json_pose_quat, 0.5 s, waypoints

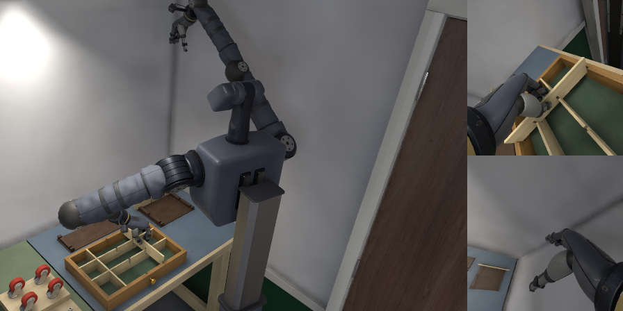R 629 -84 815, 0 0 -100, 100 0 0, 96, tips 15 -12 123, 21 106 124, 4 106 125, -13 107 122, -28 104 102. L 325 208 88, -3 -9 -100, 7 99 -10, 0, tips 16 -42 124, 22 -59 126, 2 -54 124, -9 -33 67, -20 -33 62. Base. Camera -917 795 1301, 68 -55 -49, -57 -81 12
{"right": {"position": [0.629, -0.084, 0.815], "rotation": [0.000, -0.707, -0.707, 0.000], "gripper": 0.096, "thumb": [0.015, -0.012, 0.123], "index": [0.021, 0.106, 0.124], "middle": [0.004, 0.106, 0.125], "ring": [-0.013, 0.107, 0.122], "little": [-0.028, 0.104, 0.102]}, "left": {"position": [0.325, 0.208, 0.088], "rotation": [0.014, -0.034, -0.998, 0.048], "gripper": 0.000, "thumb": [0.016, -0.042, 0.124], "index": [0.022, -0.059, 0.126], "middle": [0.002, -0.054, 0.124], "ring": [-0.009, -0.033, 0.067], "little": [-0.020, -0.033, 0.062]}, "base": [0.000, 0.000, 0.000]}

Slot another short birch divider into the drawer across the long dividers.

{"left": {"position": [0.325, 0.208, 0.075], "rotation": [0.012, -0.034, -0.998, 0.049], "thumb": [0.016, -0.065, 0.113], "index": [0.021, -0.049, 0.122], "middle": [0.005, -0.043, 0.118], "little": [-0.019, -0.033, 0.062]}}
